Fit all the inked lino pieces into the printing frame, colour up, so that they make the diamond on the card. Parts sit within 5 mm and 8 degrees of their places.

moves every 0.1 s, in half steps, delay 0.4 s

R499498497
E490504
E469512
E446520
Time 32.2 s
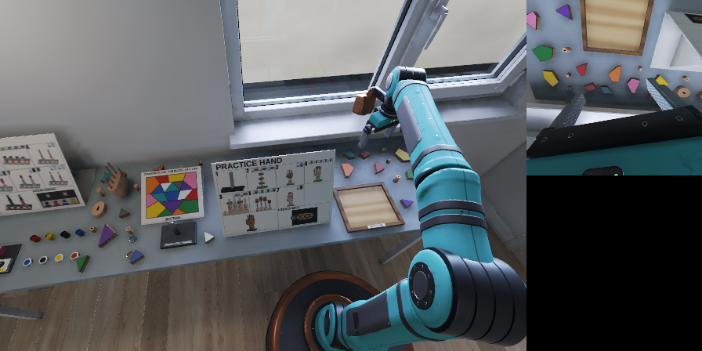C554 R600661402500600500410500456110

E436524
E448519
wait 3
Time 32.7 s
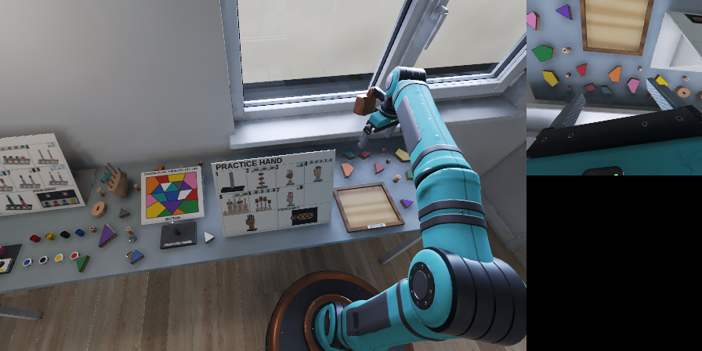C554 R600661402500600500410500456110

hold
hold
hold
R497470496
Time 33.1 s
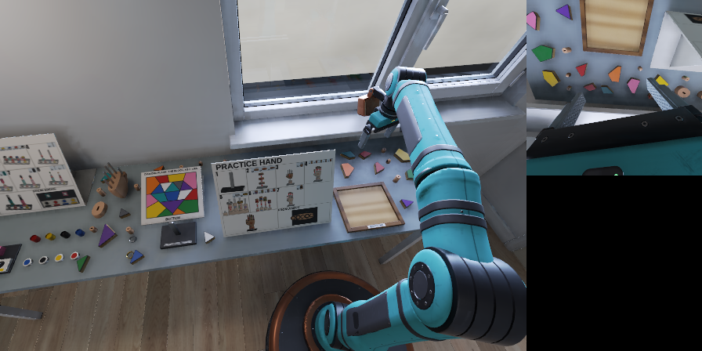C554 R600661402500600500410500456110

R492440494
R480402490
R462382486500504500500
R437372478500506500500
R412374471500508500500
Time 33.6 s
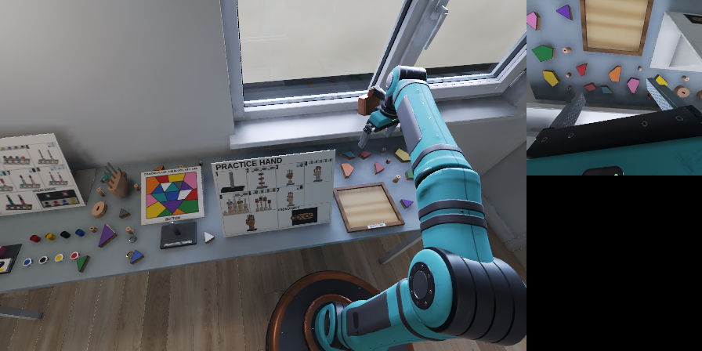C554 R599657402500600500410500456110

R389386463500510500500
R372400457500512500500
R361418454500512500500
R354430450500514500500
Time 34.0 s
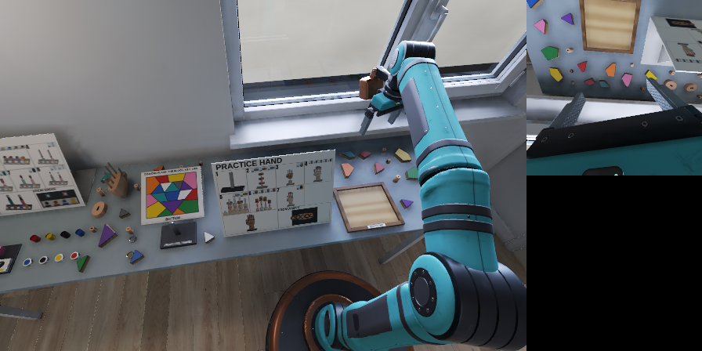C554 R593640400500600500409500458110

R349444451499514502500
R346454449499514502500
R344464450499514502500
R343470446499514502500
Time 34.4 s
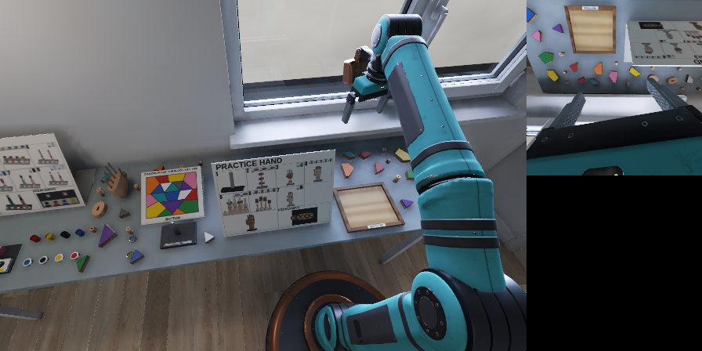C554 R568622392501600500406501465110

R341478447499514502500
R342482447501514502500
R346486449499514502500
R353490452500514502500
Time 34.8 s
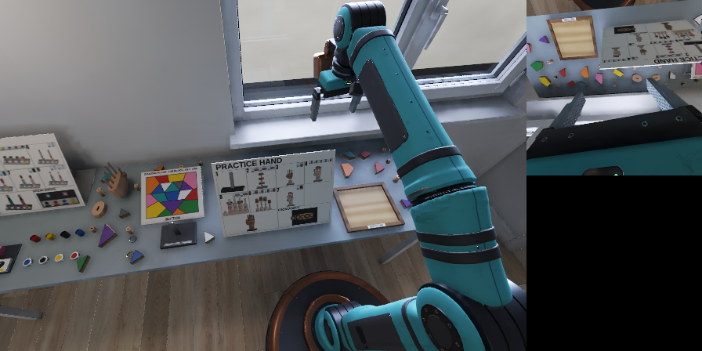C554 R546616385501600500404501472110

R370494457500512502500
R393496465500510502500
R422498472500508502500
R446500481
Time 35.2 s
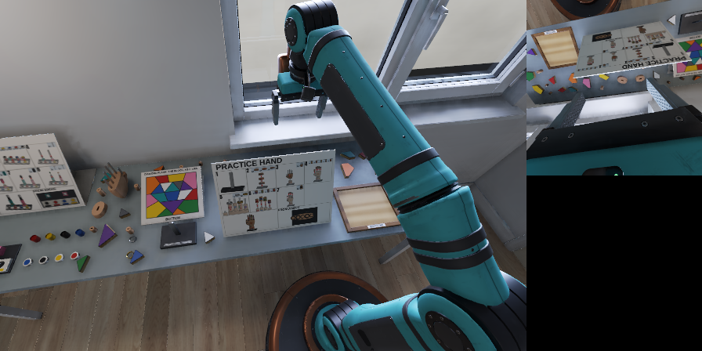C554 R517613376501600500402501480110

R469500489
hold
R496498497
hold
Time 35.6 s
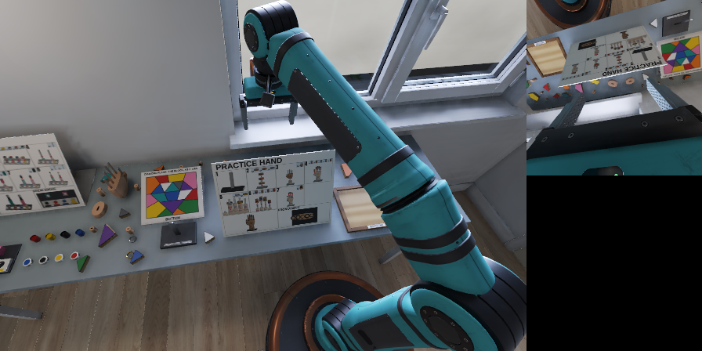C554 R501612371501600500401501485110

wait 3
R503496496
hold
hold
R477502493
R447506488
R408512483
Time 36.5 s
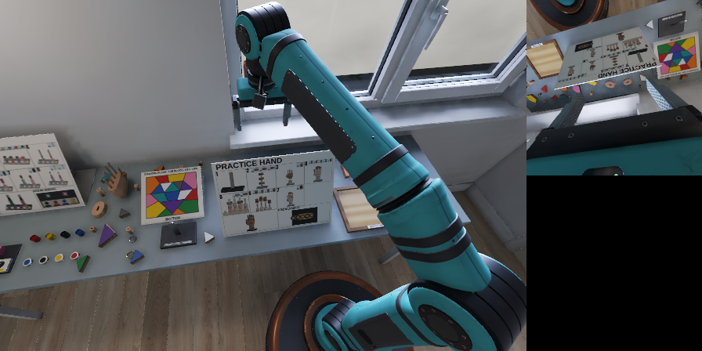C554 R499612370500600500401500486110

R382518479
R364522474
R353522471
R347522470
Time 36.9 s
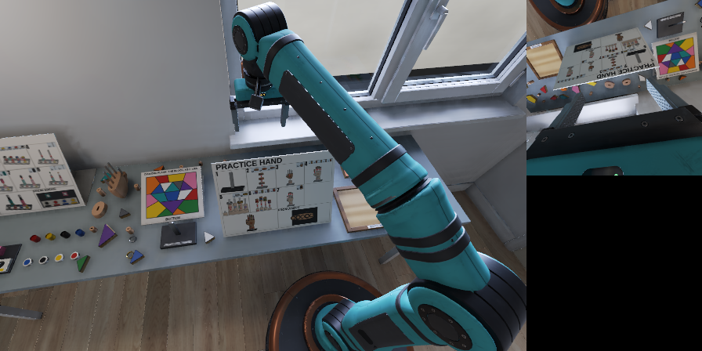C554 R496612369500600500401500486110

R345524470
R345524470
R345524470
R345524470
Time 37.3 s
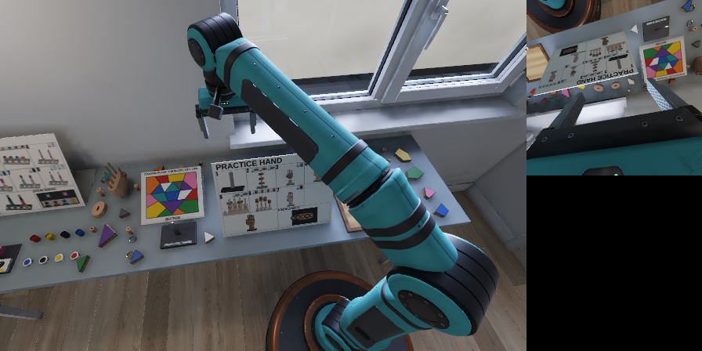C554 R471616365501600500401501486110

R344524472
R344524472500502502500
R346524472
R351522471
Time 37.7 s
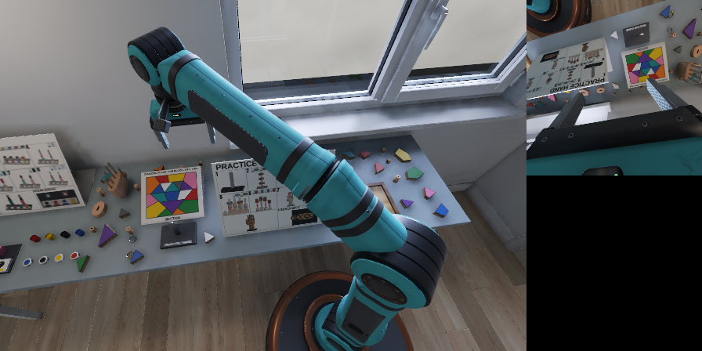C554 R445621360501600500401501486110

R358520472
R376518477
R398516480
R427510486
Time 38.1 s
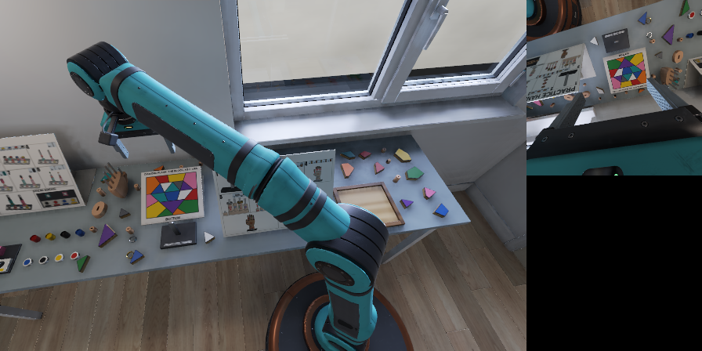C554 R421625356501600501401501486110

R451506489
R475500495
hold
R500496498
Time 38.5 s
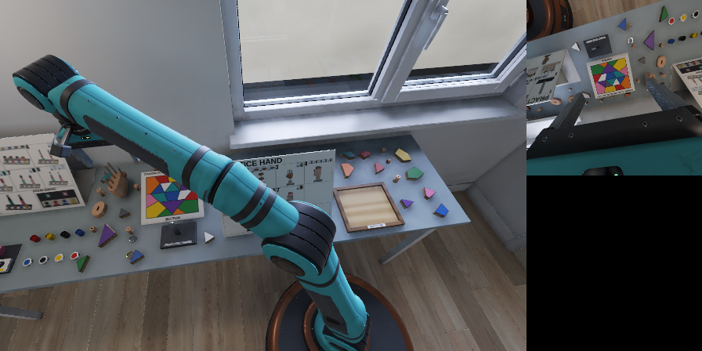C554 R397629352501600501401501487110

hold
hold
R485510510506500501500
R465522521512500502460
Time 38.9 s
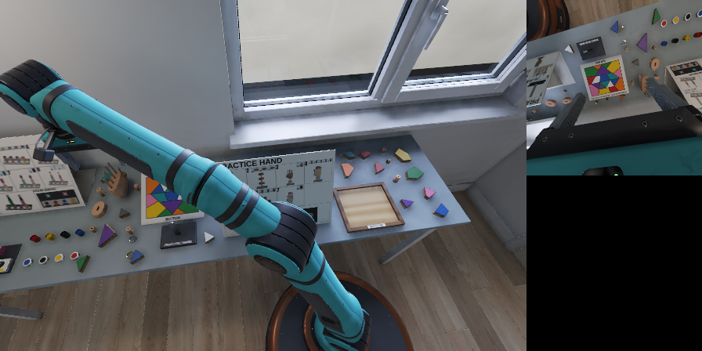C554 R392629351500600500401500486110

R438542538522500503500
R423554548528500504500
R410560556533500507500
R403566562535500507500
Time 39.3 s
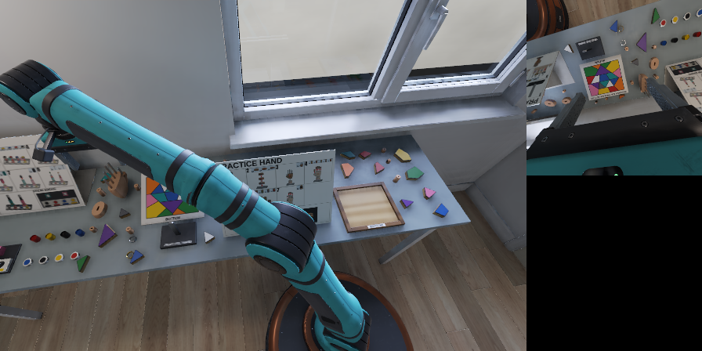C554 R391630352500600502401500486110

R399570563535500507500
R397572565538500505500
R399568563536500505500
R403566560536500505500
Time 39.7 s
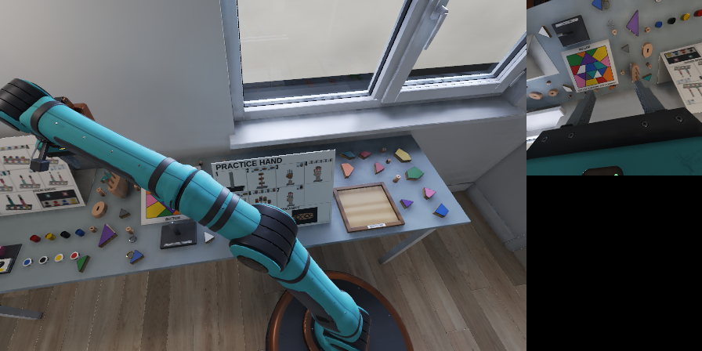C554 R375641361498598520401500487070

R416556554531500506500
R432546544526498505500
R450530532520498505500
R467520522514498504500
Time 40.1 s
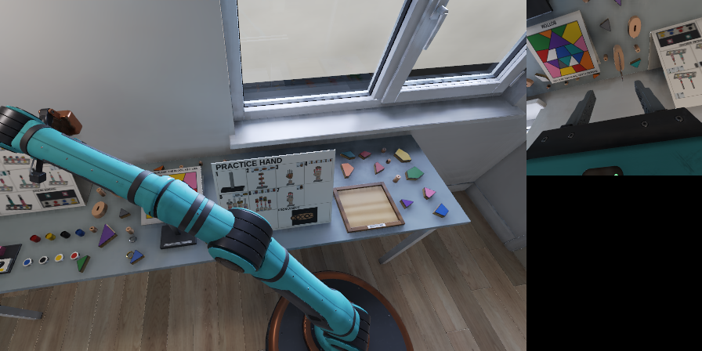C554 R360652371496593537401501487070

R482510512
hold
R500498500502500500500
hold
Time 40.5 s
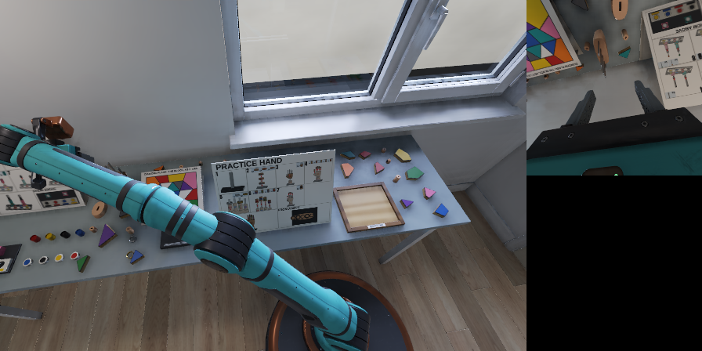C554 R348660378494587549401500486070

hold
R492514517498498500500
R481534536494496499503
R465564562490494499500
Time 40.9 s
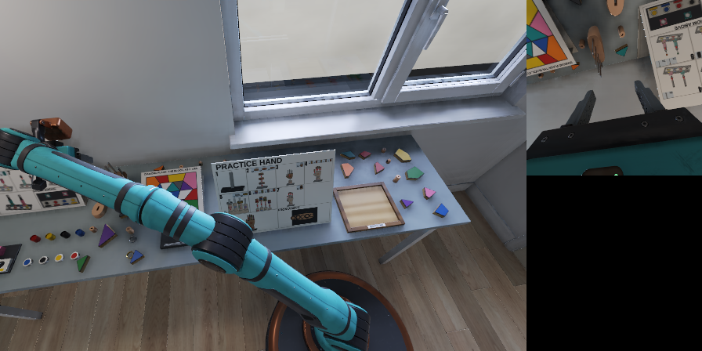C554 R346662379493585552401500486070

R455590572488492498500
R456614572488492498500
R463636563490492498500
R471644550492494499500
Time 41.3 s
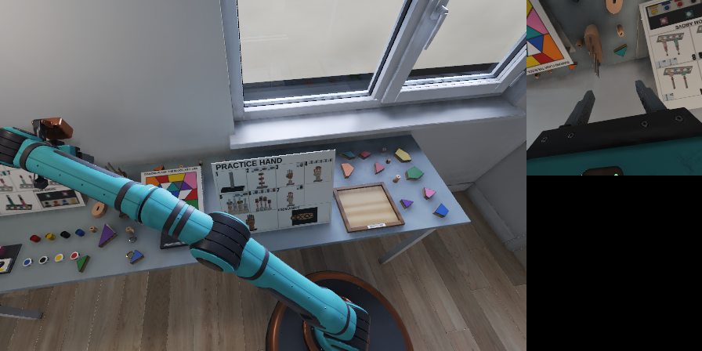C554 R344665383493586550401500485073

R477642542494494501500
R481626533494496501500
R486606528496496501500
R490578518496498499500
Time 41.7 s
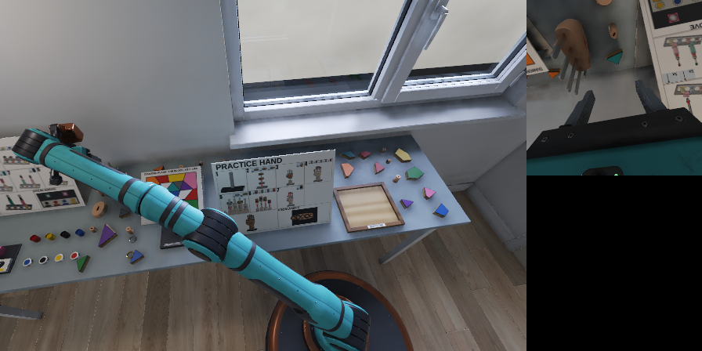C554 R336688395492590543402501480073

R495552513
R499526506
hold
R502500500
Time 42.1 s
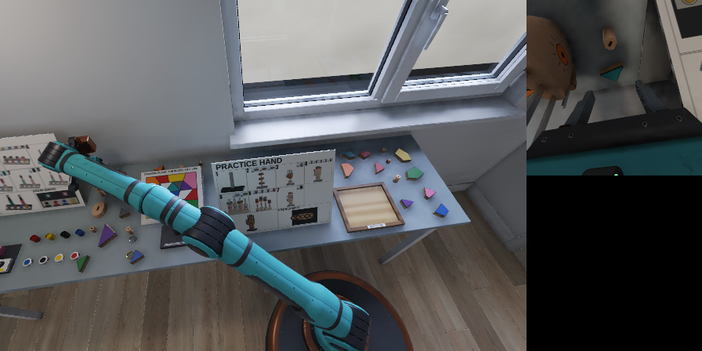C554 R333707400491591540403500478073

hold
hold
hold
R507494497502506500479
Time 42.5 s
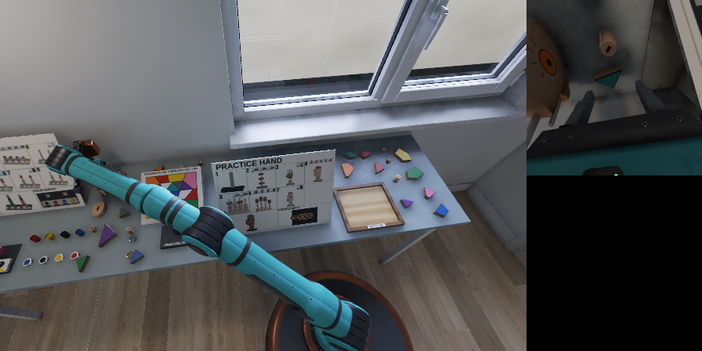C554 R332712402491591540403500478073

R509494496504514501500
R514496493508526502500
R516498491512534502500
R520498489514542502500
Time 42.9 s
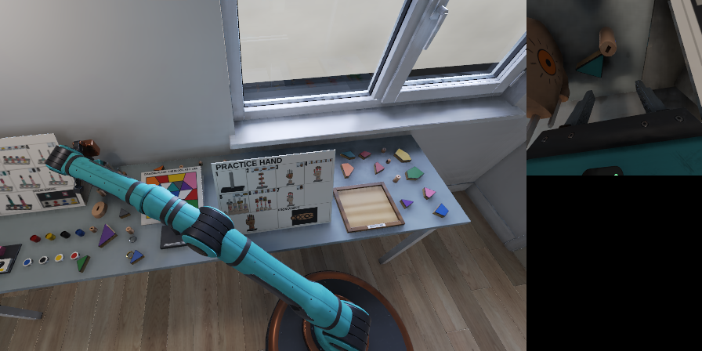C554 R332712402491591540402500478073

R521496490514544499500
R520496491512540499500
R516498492510532498500
R512496495506520499500
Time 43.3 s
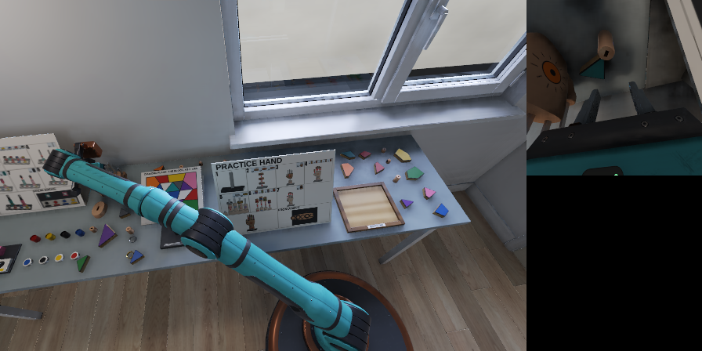C554 R334712401498589546400500496052

hold
R506496499502504500500
hold
hold
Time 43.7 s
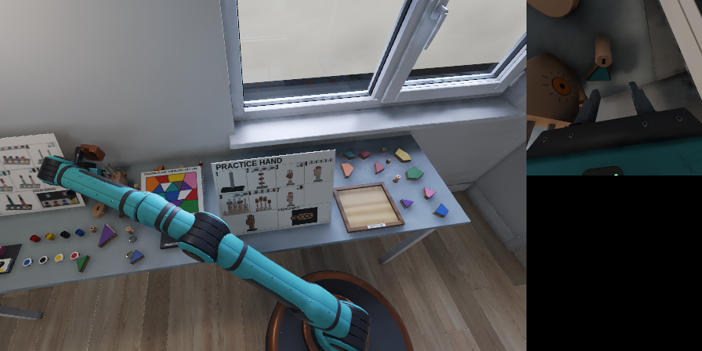C554 R337713399508586550401500515052

R501498492498496500500
R499498484496490501500
R495500472492484501500
R494502462488478502500
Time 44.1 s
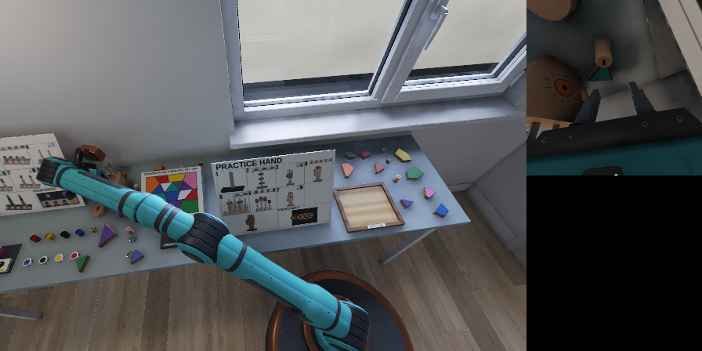C554 R337713399509585551402500518052

R490504457486474502500
R491506455486472501517
R491504458488474501500
R495502468490480500500
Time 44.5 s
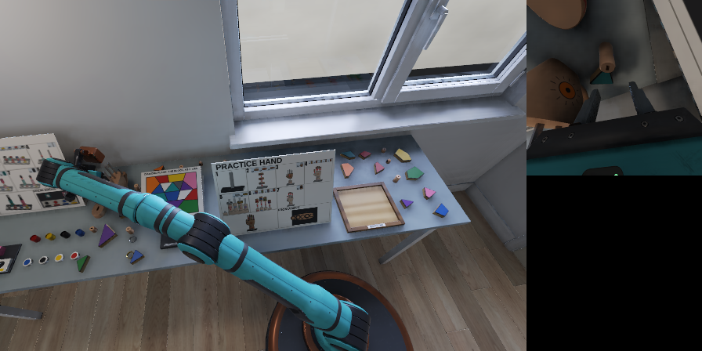C554 R336713396505587548401500510052

R498502480
hold
hold
R502494498
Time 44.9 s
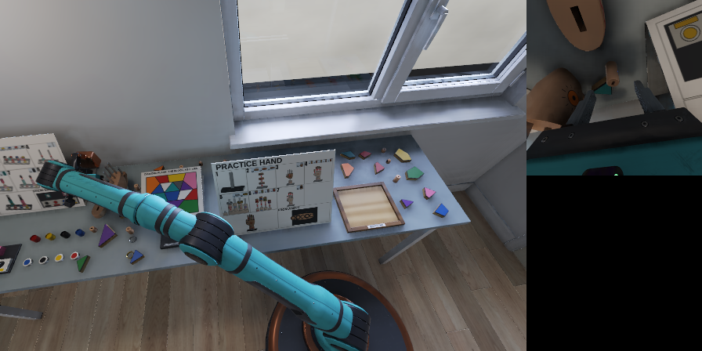C554 R334715389498591542400500495069

hold
hold
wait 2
R502494500
hold
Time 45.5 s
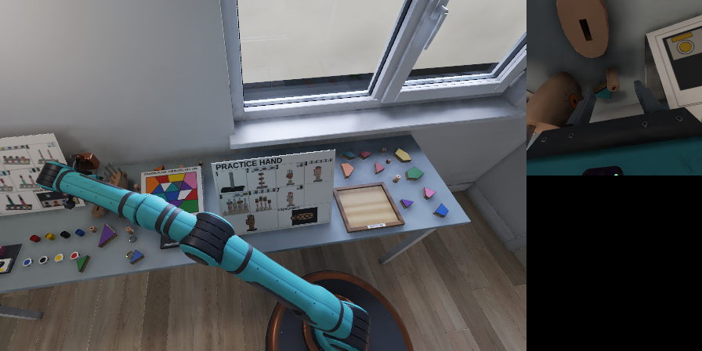C554 R334715388498591541400500493069

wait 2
R504508498
R504520498
R504526498
R502522500500498500500
R502512504
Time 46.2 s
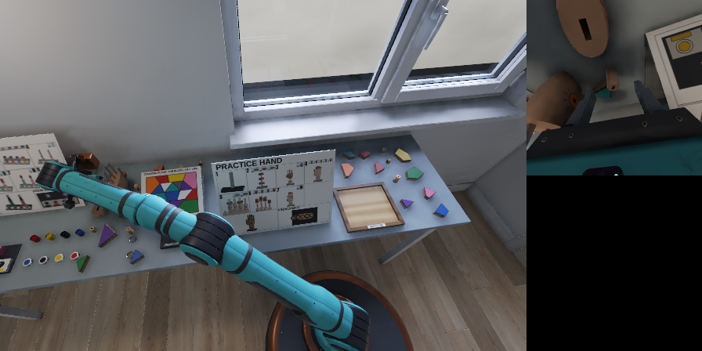C554 R334715388497591541400500493069

R499502510500496500500
R499498518500494502500
R496496524500492502493
R498496528500492500500
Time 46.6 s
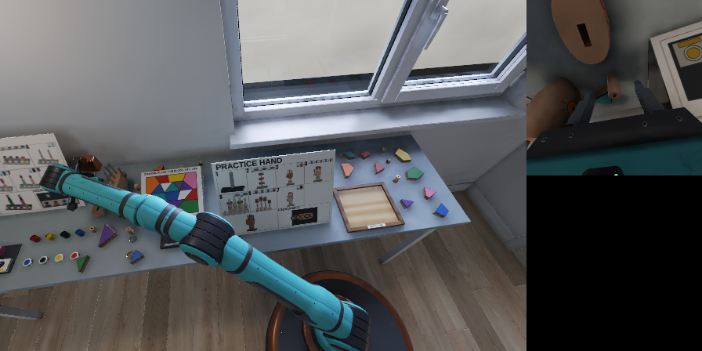C554 R334719388497591541400500493069

R497498530500492500491
R497498530500492500500
R496500530500492500491
R497500526500492500500
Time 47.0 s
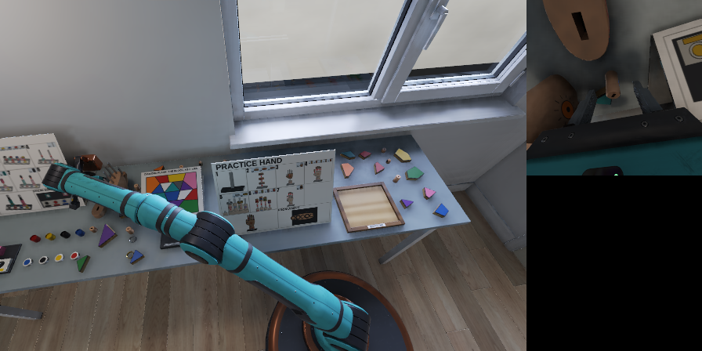C554 R334719390496591541401500490062

R497498520500494500493
R498494510500496502500
R502486502
R503474505
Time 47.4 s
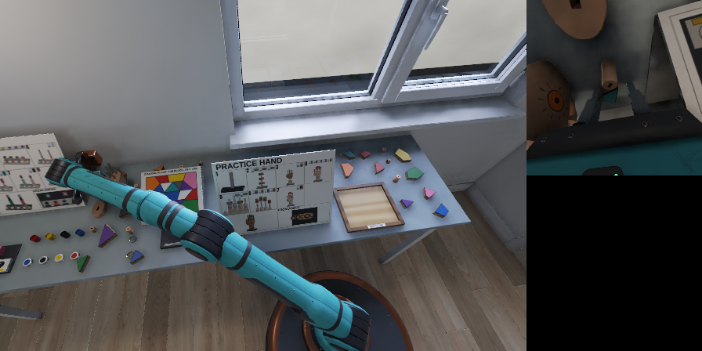C554 R333719395494591541401500485044

R506464513500502500521
R509462528500504500500
R512466537500506500500
R511476532
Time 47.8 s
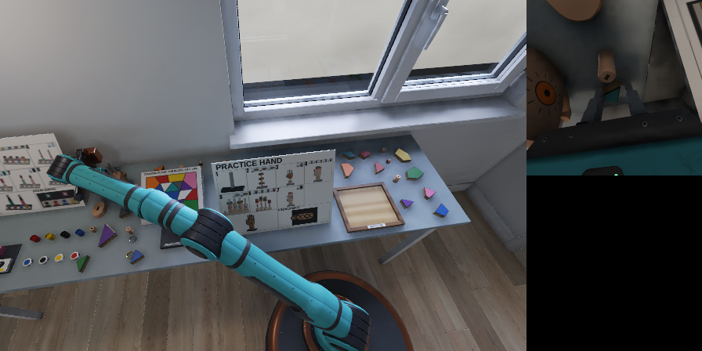C554 R332719398493591540402500482037

hold
R505492505500502500500
hold
hold
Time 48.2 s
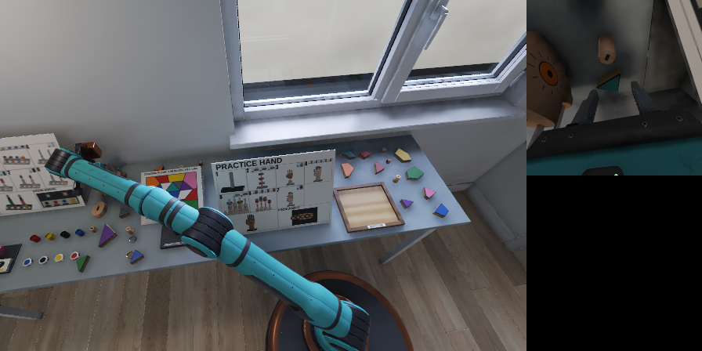C554 R333713402494591540401500485058

hold
hold
R506500501502514500494
R510506501504526501500
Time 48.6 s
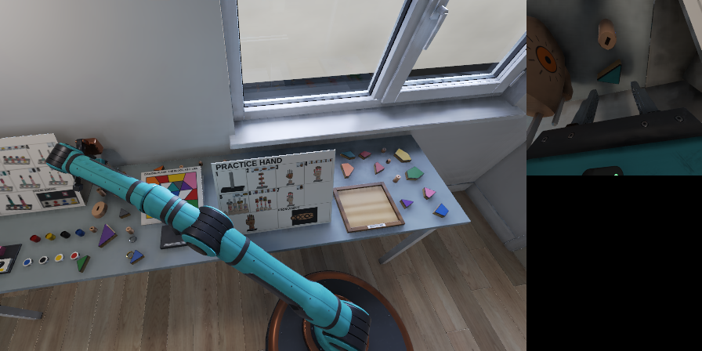C554 R334712404495591540401500486058

R514516504506538501500
R514522503506538500500
R512526502504530500500
R510524502502520500500
R506520500
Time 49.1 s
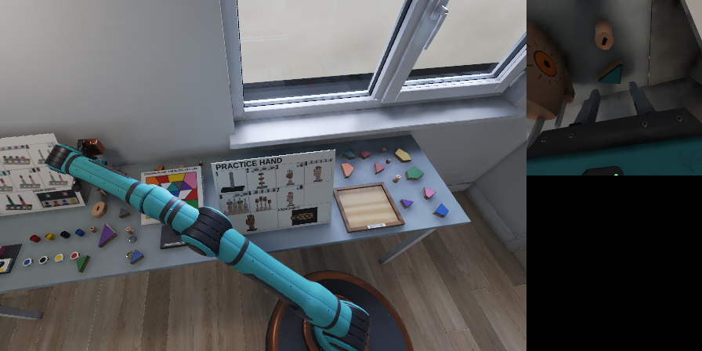C554 R334713404498591542400500495052

R506512499
hold
hold
R502496500
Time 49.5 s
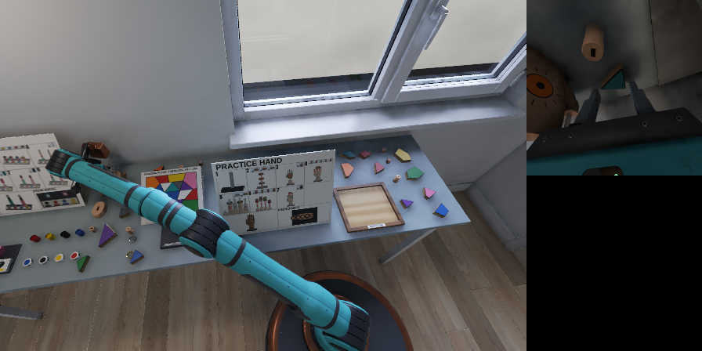C554 R336718405505590543401500511052

R502496500500500500488
hold
hold
hold
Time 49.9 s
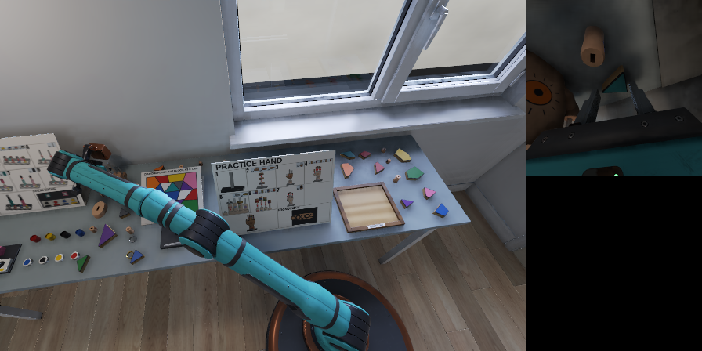C554 R336719405506590543401500512052

hold
R502490498
R502480498500498500500
R499470492500484500500
R497464488500470500500
R496458484500464502500
